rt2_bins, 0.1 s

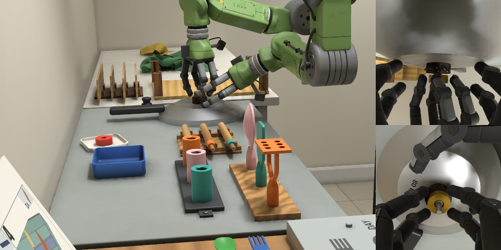R 418 -36 873, 0 0 -100, -76 65 0, 24, tips 18 -20 147, 18 20 147, -18 20 146, -18 -20 147. L 389 -33 866, 86 -7 -51, 8 100 0, 98, tips 18 57 146, 18 -57 146, -18 -57 147, -18 57 147. Base. Camera -9 1637 1236, 26 -93 -26, -97 -26 -4

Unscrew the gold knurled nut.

0 128 128 128 128 128 86 206 128 128 128 128 128 128 128 128 128 128 128 128 128 128 128 128 128 128 60 128 128 129 128 128 128 128 128 128 128 128 128 128 128 128
